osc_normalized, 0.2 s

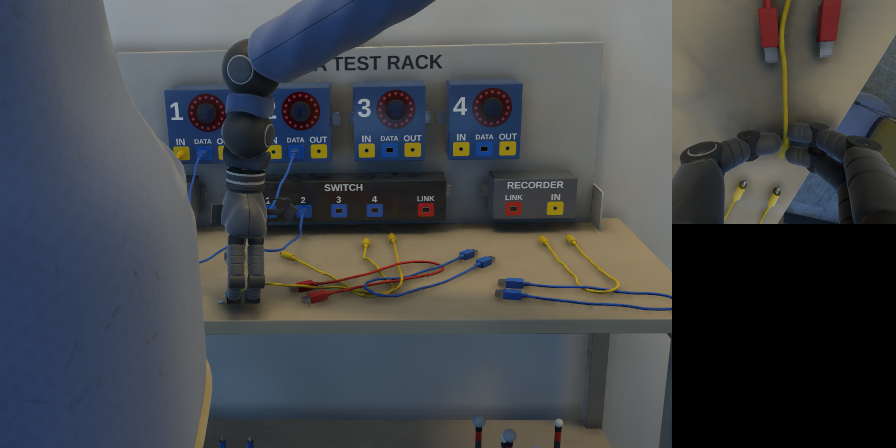R 662 -191 810, -6 11 -99, -98 -20 3, 3, tips 0 -14 158, 15 10 159, -15 12 160. Camera -501 -284 1294, 95 -5 -30, -6 -100 -3

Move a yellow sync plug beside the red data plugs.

[0.003, 0.002, -0.023, 0.000, 0.000, 0.000, 1.00, 0.000, 0.000, 0.000, 0.000, 0.000, 0.000, 0.000, 0.000, 0.000]
